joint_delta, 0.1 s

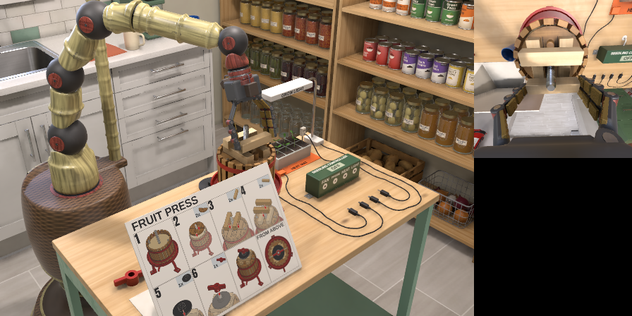R joints -31 9 18 73 -11 65 36, 629 300 274, 32 -1 -95, 3 100 0, 109. Torso joints 13. Base. Camera 1558 -581 948, -65 57 -50, 66 75 -1

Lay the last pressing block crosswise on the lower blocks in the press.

R500497503505500496501489 B500500500
